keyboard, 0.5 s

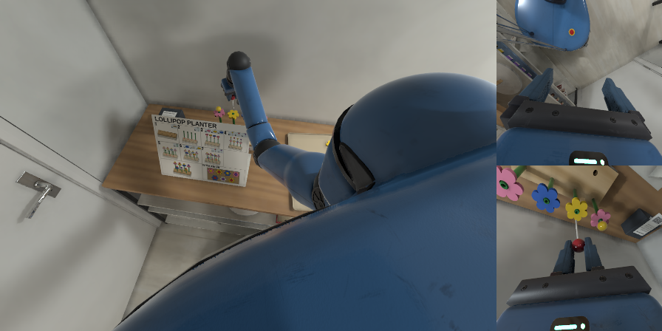R -72 595 696, -18 91 38, -90 0 -44, 23. L -237 751 -103, 0 100 0, -82 0 -58, 94. Base. Camera 864, 0 87 50, 100 0 0

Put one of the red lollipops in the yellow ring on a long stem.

R> a3 f14 w1 q1 x23
